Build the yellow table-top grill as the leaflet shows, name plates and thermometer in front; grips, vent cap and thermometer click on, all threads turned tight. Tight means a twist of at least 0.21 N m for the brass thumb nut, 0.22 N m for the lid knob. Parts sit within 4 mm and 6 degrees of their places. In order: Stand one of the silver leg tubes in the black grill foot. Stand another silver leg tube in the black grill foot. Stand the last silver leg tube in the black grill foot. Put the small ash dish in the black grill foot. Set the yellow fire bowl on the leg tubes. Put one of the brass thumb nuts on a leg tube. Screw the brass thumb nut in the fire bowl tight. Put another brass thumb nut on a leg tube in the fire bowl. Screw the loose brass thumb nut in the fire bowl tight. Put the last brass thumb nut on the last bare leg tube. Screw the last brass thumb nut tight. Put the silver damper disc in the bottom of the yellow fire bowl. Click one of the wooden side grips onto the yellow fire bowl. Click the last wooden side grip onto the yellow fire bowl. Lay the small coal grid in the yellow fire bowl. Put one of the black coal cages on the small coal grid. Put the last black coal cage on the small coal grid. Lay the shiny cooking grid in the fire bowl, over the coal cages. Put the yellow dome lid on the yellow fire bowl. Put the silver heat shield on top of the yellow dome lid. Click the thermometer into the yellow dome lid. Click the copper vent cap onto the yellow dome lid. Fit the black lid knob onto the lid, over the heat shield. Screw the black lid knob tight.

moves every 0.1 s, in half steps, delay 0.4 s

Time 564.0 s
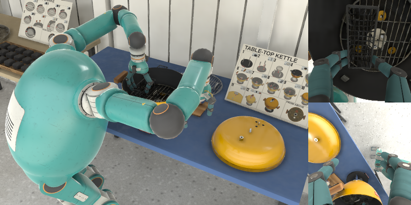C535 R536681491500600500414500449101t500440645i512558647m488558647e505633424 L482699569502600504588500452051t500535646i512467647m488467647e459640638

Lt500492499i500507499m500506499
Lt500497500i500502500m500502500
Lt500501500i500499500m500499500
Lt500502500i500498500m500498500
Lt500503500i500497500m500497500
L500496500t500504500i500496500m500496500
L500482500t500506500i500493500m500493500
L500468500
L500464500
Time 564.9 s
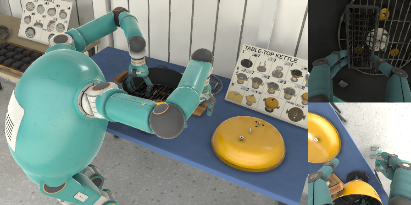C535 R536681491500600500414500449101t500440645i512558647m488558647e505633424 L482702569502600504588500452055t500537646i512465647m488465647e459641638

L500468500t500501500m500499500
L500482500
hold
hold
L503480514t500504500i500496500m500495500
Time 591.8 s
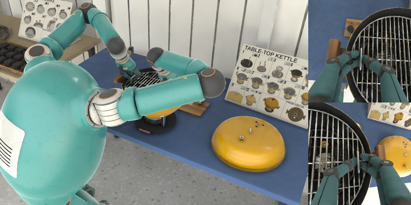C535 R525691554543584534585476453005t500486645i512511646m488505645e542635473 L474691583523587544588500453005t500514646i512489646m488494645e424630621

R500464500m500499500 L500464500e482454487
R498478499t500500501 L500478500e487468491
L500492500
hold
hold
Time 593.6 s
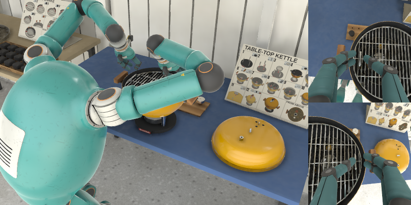C535 R525679555543584534585476453017t500482646i512516646m488517647e540628472 L474678583523587544588500453017t500518646i512484647m488483646e419620619

B525470446
B528467440
B529465436
B529464434
B528464436
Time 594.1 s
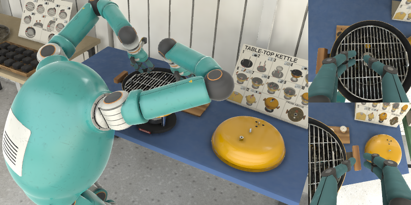C535 R540678541546584529580476445017t500482646i512516646m488517647e546628457 L492678575528587541583500444017t500518646i512484647m488483646e442620616

B527467440
B524471446
B520475454
B516481465
B511488476
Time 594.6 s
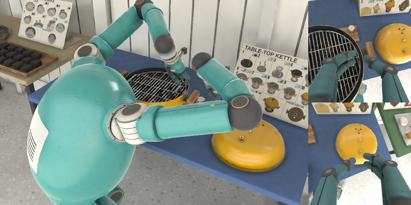C535 R571679504552584518564476427017t500482646i512516646m488517647e556628421 L532678548537587533568500426017t500518646i512484647m488483646e493620601

B505494489
hold
R496498502
hold
hold
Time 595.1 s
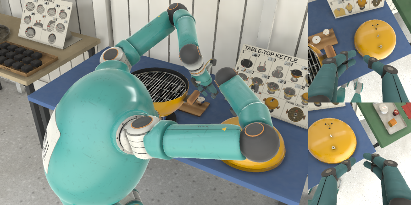C535 R585679476554584510552476418017t500482646i512516646m488517647e557628397 L554678525541587527555500417017t500518646i512484647m488483646e523620584

hold
hold
hold
R506508503499520506500t500494500i500506501m500506500 L519506514498490504500t500506500i500494500m500495500
R511520507499544512500t500486500i500514501m500514500 L539514532493480509500t500514500i500486500m500486500
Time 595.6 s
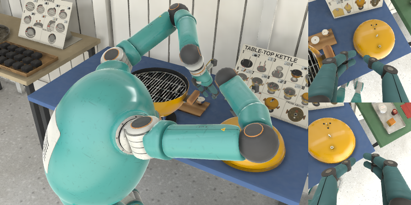C535 R585679476554584509552476418017t500482646i512516646m488517647e557628396 L554678525542587527555500416017t500518646i512484647m488483646e524620583

R519532512500568518500t500479499i500522500m500521500 L561526551488468515500t500521500i500478500m500479500
R525540515504586522500t500475500i500526500m500525500 L574534562484460516500t500525499i500474500m500474500
R527546513508594523500t500474500i500527500m500527500e531518572 L580540566482456516500t500526500i500473500m500473500
R529548511512596521500t500475500i500526500m500526500e523520555 L580544567480456516500t500525500i500474500m500474500
R529550511516596520500t500483499i500517499 L578550564478458514500t500517499
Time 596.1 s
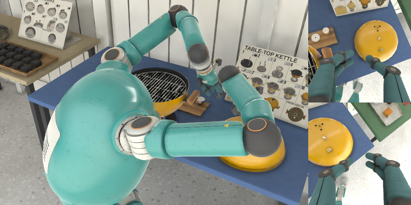C535 R586682476549587497533479408035t500473646i512525647m488525647e560629401 L559680530534590528563500422035t500527646i512475647m488475647e524622585

R527554511520596516500t500490499i500509499m500509499 L576558566479460510500t500509499
R527556509523596510500 L574562562479460508500
R525556507525596507500 L570564560479462506500
R523556506526590503500t500501500 L565562555481464504500
R521552506522582498500t500501500 L557558548484468502500
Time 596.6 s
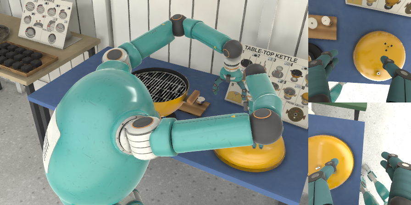C535 R593695479515596478451488413106t500438646i512561647m488561647e568635418 L580693548509598519589501454106t500562646i512439647m488439647e525634592

R516540506516562498500 L542544537488476501500
R510526503512542497500 L528530523492484499500
R506512501506520497500 L515514512
R502504500502506498500
R500500500
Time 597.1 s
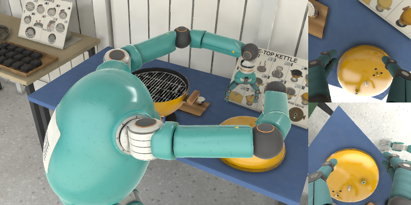C535 R599710481499600496403498477109t500436645i512563647m488563647e570645416 L597710563500600503599501486109t500564645i512438647m488438647e529648591

L498500498500500500500
R498504498 L498504500
R498524496e500504498 L498524500
R499546492500500502500e500514496 L496548500
R499562492 L496566500
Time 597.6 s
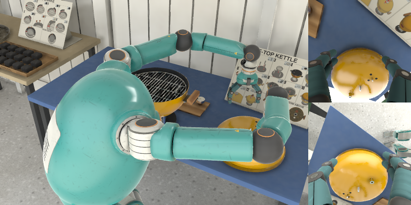C535 R600713482500600500400500490109t500436645i512563647m488563647e570647414 L600713565500600500600500491109t500564645i512438647m488438647e530651590

R499570494 L498572500
R498568498 L500570500
R500562500 L500562500
R500554500 L500556500
R500548500 L500550500
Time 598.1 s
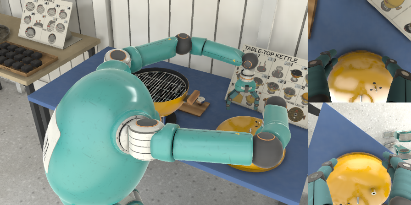C535 R600723480499600500400499490109t500436645i512563647m488563647e570651413 L599724565500600500600500491109t500564645i512438647m488438647e530656591

R500538500 L500540500
R498528500 L498528500500500502500
R500512500 L500514500
hold
Rt500499500
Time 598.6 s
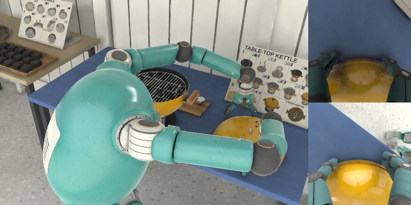C535 R600739480499600500401499490109t500436645i512563647m488563647e570659415 L599740565500600500600500491109t500564645i512438647m488438647e530665589

Lm500499500
L498510500t500501500
R501504508 L499508494
R501504514 L497506486
R500504518 L498506480e502494496
R500504520t500501501 L500504478t500499501i500501500
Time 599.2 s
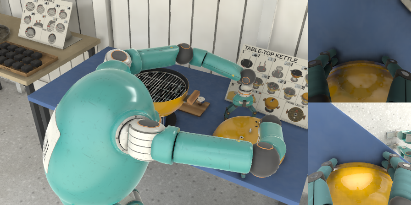C535 R600741480500600500401500490110t500436645i512563647m488563647e570661415 L599741565499600500600501491110t500564645i512437647m488437647e531666588

R500502520 L500504478m500501500
R500502522t500502501 L500504480
R499504526 L501506474m500502500
R497504530 L499506470t500498500
R497504530t500502500 L499504468
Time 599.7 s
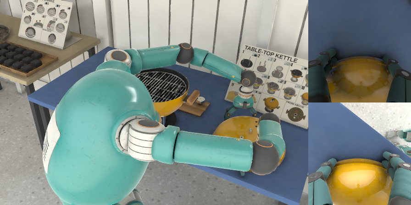C535 R600741483500600500400500491112t500434645i512563647m488563646e571662418 L599741561499600501600501492112t500565645i512436647m488436647e532665587

Rm500497501 Lt500497501m500504501
Rm500496501 Lt500497501
Rt500503501m500495502
R495500530i500498500m500494502 Lt500496501i500502501m500505501
R495492530m500493502 L499494468
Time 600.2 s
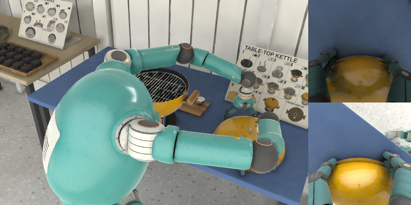C535 R600741484501600498400501491113t500435645i512564646m488566646e571662420 L599741561499600503600501493113t500566645i512437646m488435646e532665586

R497482530 L499482468m500506502
R497472530i500500501m500493501 L501472468i500501500
R497464530i500501500m500492501 L501468466i500499500m500507502
L500478466t500498500m500505501
R497484528m500491502 L500488466t500495501i500503501m500507502
Lt500492501i500507501m500509502
Rm500490502 Lt500489501i500508501m500511502
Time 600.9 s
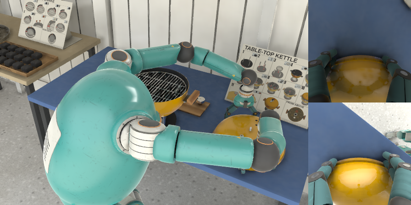C535 R600739484499600497400499491111t500436646i512563647m488566646e572661420 L599738561499600503600501493111t500564646i512438647m488434646e532664587

R497484528 L500490466
R497470528m500489501 L500476466t500492501i500502500m500511502
R499452528t500503500 L501458466t500495501i500498500m500510502
R499442528m500488502 L501448466t500498501i500496500m500509502
R497440528 L500444466t500498500i500496499m500508501
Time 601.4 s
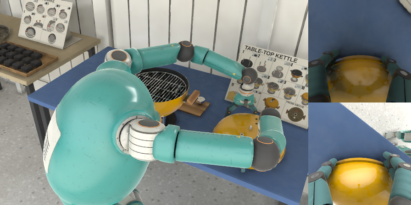C535 R600738484499600497400499491111t500436646i512563646m488566646e571660420 L599737561499600503600502493106t500561646i512444648m488433646e532663587

R497438528m500488502 L500442466t500499500i500496499m500507501
R497436530 L500440466t500499500
R497434528m500487502 L500438466t500499500
R497430528 L500434466t500499500i500498500m500506502
R497428528t500504501 L500432466
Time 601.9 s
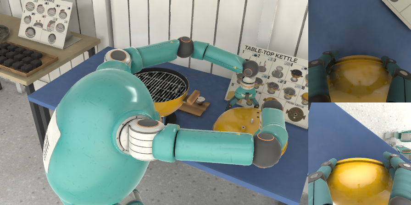C535 R600727484499600497400499491111t500435645i512563646m488565646e571656419 L599727561499600503600502493108t500563646i512442648m488433646e532658588

R497426528m500486502 L500430466t500499500m500505501
R497424528 L500428466t500498500m500506501
R497422528m500486503 L500424466t500495501i500503500m500508502
R495418528e496458518 L500422466t500494501m500509502
R495416528m500485503 L500420466
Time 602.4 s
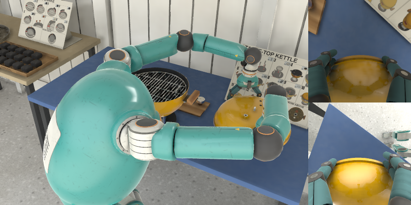C535 R600712484499600497400499491112t500435645i512563646m488565646e571649418 L599712561499600503600502493111t500563646i512438647m488433646e531651588

R495414528t500505501 L500416466t500496501m500508502
R495414528 L498414466t500497500i500499500
R497408528m500485502 L498410466t500498500m500507501
R495408528 L500412466t500499500i500498500m500506501
R495420526t500506501m500484502 L500424466
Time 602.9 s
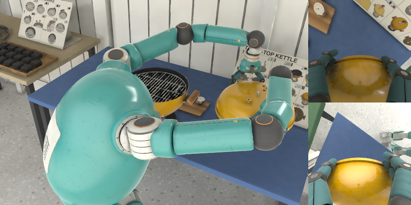C535 R600693484499600497400499491112t500435645i512563646m488564647e569639418 L599693561499600502600502493109t500563646i512441647m488433646e530642587

R495438526 L498440466t500499500
R495462528 L500464466m500505501
L500482466t500499500i500499499
Rm500484502
Rm500483502 Li500499500
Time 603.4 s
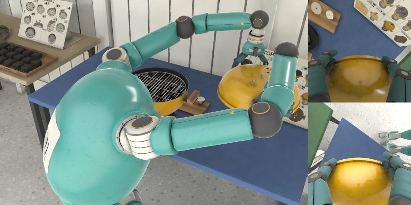C535 R600673484499600498400499491111t500435645i512563646m488564647e567631421 L599673561499600502600502493110t500564646i512439647m488433646e530633582

hold
Rt500507501 B498503500
B494509500
Lt500497501i500502500m500507502 B490515500
Lt500496501 B486521500
Li500502500 B483525500
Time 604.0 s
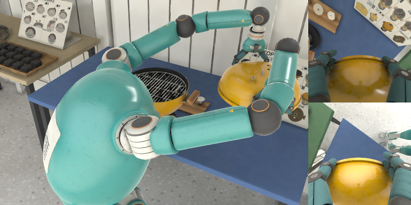C535 R600671484499600497400499491111t500435645i512563646m488564647e567629422 L599671561498600502600502494111t500564645i512438647m488433645e530631581

Rm500482501 B481529499
Rt500507502 B479532499
B478534499
R493490527t500508502m500482502 B477535500
Lt500497500 B477535500
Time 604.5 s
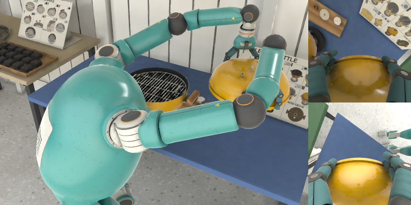C535 R592671491499600497400498491111t500435645i512563646m488564647e559629429 L591671568498600502600502494110t500563646i512440647m488433646e522631588

B478533499
Lt500498500 B480531499
Li500499500m500506501 B482527499
Rm500481503 Lt500499500 B485523500
Rt500509501 B488518500
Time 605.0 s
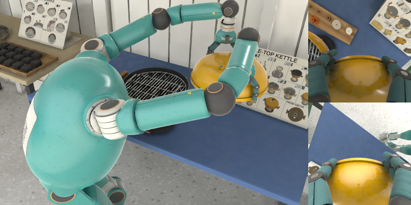C535 R574671507499600497400499491111t500435646i512563646m488564646e542629443 L573671584498600502600502493110t500563646i512440647m488433646e506631602

Li500499500 B492512500
Lt500499500m500505501 B496506500
Li500499500
Rm500480503
hold
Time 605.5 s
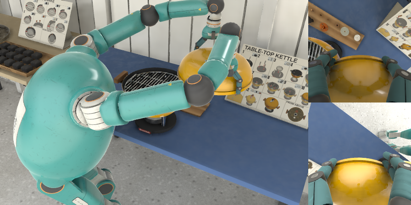C535 R562671517499600497400499491111t500436646i512563646m488564646e529629454 L561671595498600502600502493111t500564645i512439647m488433646e494631613

Rm500479503 Lt500498501i500501500m500506502
Lm500507502
Lt500497501
Lt500495501i500502501m500508502
Rm500479502 Lt500494501i500503501m500509502
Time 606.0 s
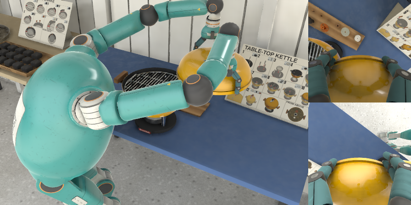C535 R562671518499600497400499491111t500436646i512563646m488564646e528629455 L561671595498600502600502493111t500564645i512438647m488433646e492631615

Lt500493501
Lt500493501i500503500m500510502
R483492528506498499500m500478502 L483492468496504498500
R465496533506494499500 L458492474494500497500t500494501i500501500
R448496537506492499500 L436492480494498499500t500496501i500499500m500509502
R440496538506490499500 L421494482494496499500t500497500i500497499m500508501
R436496538506490501500 L417496482494496499500t500498500m500507501
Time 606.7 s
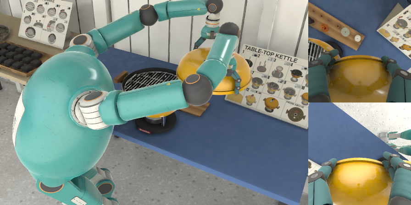C535 R562671518499600497400499491111t500436645i512563646m488564647e528629456 L561671595499600502600502493108t500562646i512443648m488433646e492631615

R436498538506490501500 L415496484494496499500t500499500i500497499
R436498538506490501500 L417496486494496499500m500506502
R434496538506490501500 L417496486496496500500t500499500i500498500
R434494538506490501500m500478502 L417494486496496500500t500499500
R434494538506490501500t500509501 L417496488494496499500
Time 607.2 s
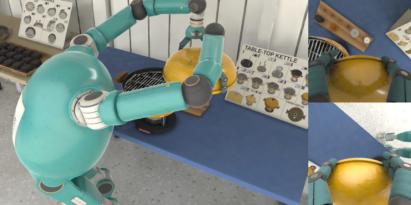C535 R548673521499600497401499484111t500435645i512563646m488563647e527629453 L542672598499600502600501500109t500563646i512441647m488432645e481630631

R434496538506490501500 L419496488494496499500i500499500m500505501
R434496538506490501500t500510502 L419496488496496500500t500498500i500501500m500506501
R436494538506490503500 L419498488496496500500t500496500i500502500m500507501e443490527
R434494538506490503500 L419498490494494499500t500495501i500503501m500508502e439490524
R434498538506490501500 L421500490494494499500e440494522
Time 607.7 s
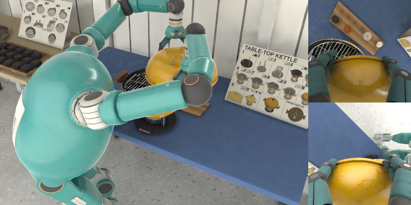C535 R532674525500600497403499476111t500435645i512563646m488563647e527628454 L520673601499600502600501509111t500564646i512438647m488433646e465630645

R436504538506490501500 L423506490496496500500t500497501i500500501m500507502
R449512533506492503500 L439514488496498500500i500499500
R465520527 L465524485
R480516522 L486520483496502500500t500495501i500502500m500509502
R490504521506498501500 Lt500494501
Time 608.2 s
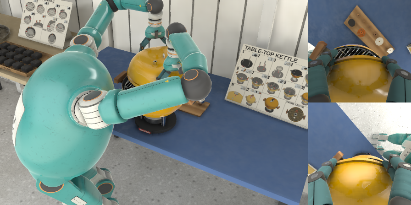C535 R518675529500600497405499468110t500436645i512563646m488563647e527627458 L500674604499600502599501516109t500563646i512440647m488432646e447629654

hold
Lt500495501
Lt500497501i500499500m500508502
R494504522 L504508482t500497500m500507501
R492520523506500501500m500477502 L506526484494506497500t500498500i500498499
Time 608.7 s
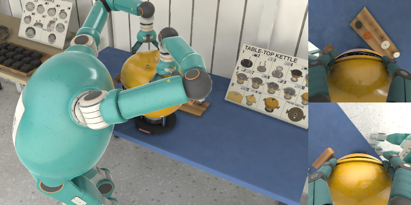C535 R511680531500600498407499464110t500436646i512563646m488563647e528628461 L490679605498600502598501520109t500563646i512441648m488433646e439630657

R491530525506502501500 L505534486
R491530525 L505532486496506498500
R492518523 L506522484t500498500i500499500m500506501
R494504522 Lt500499500i500499500m500505501
Li500499500
Li500499500
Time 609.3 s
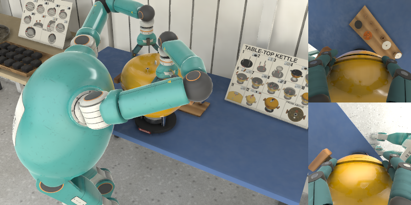C535 R511685532500600497406499465110t500436646i512563646m488563647e529630462 L490685606498600501598501519110t500563646i512440647m488433646e438632657

L504496480t500499500
R494494522 L504498480
R494496520t500510501 L504502480
R494500520 L504504480
R494500520 L504504480t500498500
R494500522 L504504480i500501500
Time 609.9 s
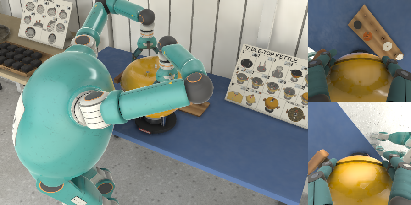C535 R511689533500600498406499465110t500436646i512563646m488563647e530632462 L490688606498600502598501519111t500564645i512438647m488433645e438633658

R494500522 L504504480
R494500520 L504504480t500498501m500506502
R494500520e499494512 L504502480
R494500520 L504500480i500499500
R500500500500500500500 L500500500500500500500i500500501m500506501
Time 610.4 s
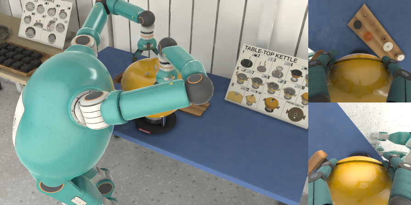C535 R511691533500600497406499466110t500436645i512563646m488563647e530633462 L490690606498600502598501519111t500564645i512438647m488433645e438634658

Rt500510502 Lt500495501i500502501m500507502
Lm500507501
Rt500503501m500488501 Li500502500
Rt500502501m500490501
Rt500501500m500492501
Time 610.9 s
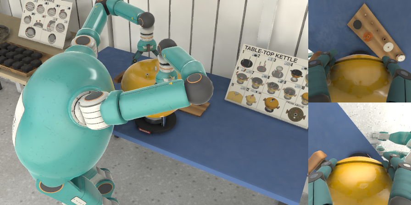C535 R511692532500600498406499466106t500438645i512563646m488559647e530633461 L490692607499600502598501519111t500564646i512438647m488434646e438634658

Rt500499500m500493501 Lt500497501i500499500
Rm500495501 Lm500505501
Rt500498500m500496501 Lt500497500
Rt500497499i500501500m500499500 Lt500498500i500499499m500504501
R502498500t500492500i500506500m500506501 L500498500t500500501i500497499m500503501
R503498494t500491499m500508500 L497498506t500504500i500494499m500499501
R503500490t500491499m500509500 L497498510t500506500i500492500m500497501
R503498488t500496499m500508498 L497496512m500496500
R503484492t500499500 L497480508
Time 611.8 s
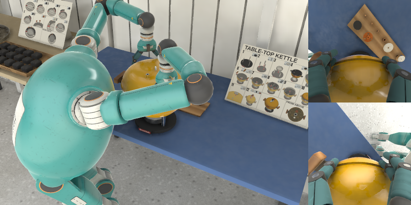C535 R511692532500600497406499465104t500439646i512564646m488556648e530633462 L490692607499600502598501519110t500564646i512440647m488434646e438635658

R500472498 L498460504i500499500
R500470500 L500456502
R500474500m500501500 L500462500
R500484500 L500480500
hold
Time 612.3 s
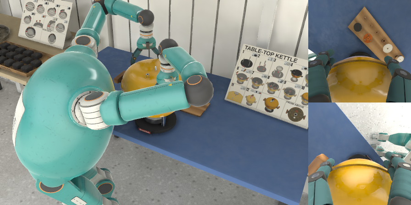C535 R511690530500600498406499465122t500429645i512569646m488567647e530632459 L490690609498600502598501519121t500570646i512431647m488431647e435634658

L500500500
hold
hold
Lt500501500i500499500m500499500
Lt500502500i500497500m500497500
Lt500504500i500496500m500496500
Lt500504500i500497500m500496500
Li500498500
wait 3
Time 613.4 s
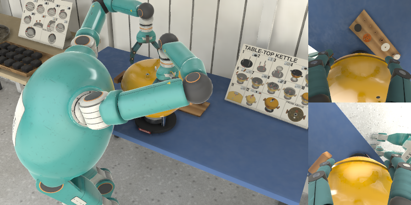C535 R511685530500600498406499466122t500430646i512569646m488569647e529630459 L489682609499600502598501519126t500574646i512427647m488427646e435633658

R506496478 L504476500500498500500t500496500i500504500m500505500
R512488455 L514450503500496500500t500488500i500512500m500513500
R521482430 L544438506500486500500t500488500i500512500m500512500
R525480410502500500500 L575442513500476500500t500490500i500511500m500511500e558484482
R528480400 L599462518500468500500t500493500i500511500m500512500e569486477
R528482398 L610484521500464498500t500495500i500511500m500512500
R528486398500500502500 L614498521498462498500t500495500i500511500m500511500
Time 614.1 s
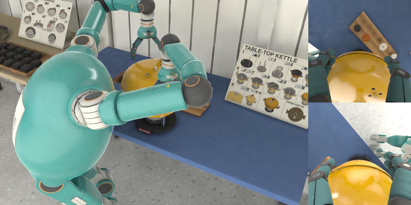C535 R513684525500600498406499466122t500430646i512569646m488569647e528630454 L491677610499600502598501520121t500570646i512432647m488432647e437631657

R528490396 L612506521498462498500t500494499i500511498m500512495
R530496396500500500500 L608524521500464498500t500492499i500511493m500512491
R528500396 L601546520502468498500t500491500i500512488
R528504396500500500500 L579572516500474496500t500491497i500505493m500505493
R530508398502500500500 L555594511500482496500t500491494i500503494m500503495
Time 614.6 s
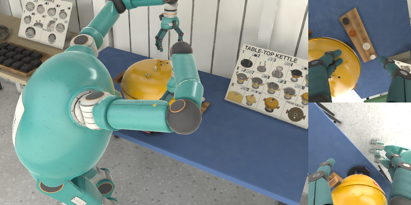C535 R521679496500600499406500466122t500430646i512569646m488569647e516631425 L520668615498600499586502551087t500556646i512451647m488452647e456630651

R527510406 L529608507500490498500t500491491e514538501
R522512418 L510616501
R518510437 L500618500t500496494
R512506457 L500618500500500498500t500498500i500502500m500501500
R506502478 L500614500t500497502i500504499m500504499
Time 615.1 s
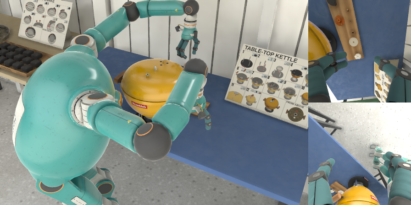C535 R528679470500600500406500466122t500430646i512569646m488569647e496633404 L540683619499600499572501569062t500543643i512464636m488465636e471637644

L494612495t500500499i500501500m500499500
L480596476t500500497i500499500m500499500
L466574458
L466546458
L473528469e496502504
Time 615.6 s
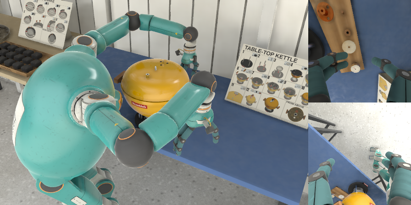C535 R532681454500600500406500466122t500430646i512569646m488569647e485633398 L542714619500600500571500571052t500536637i512467634m488467634e472649645

L487512485
L496504496
hold
hold
L504520500
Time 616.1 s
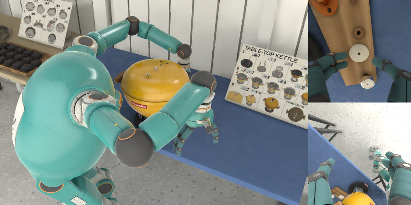C535 R532681454500600500406500466122t500430646i512569646m488569647e485633398 L534733611500600500571500570053t500536634i512466634m488466634e472656646

L506540501
L504544500
L500536500
R500500500 L500520500
hold
hold
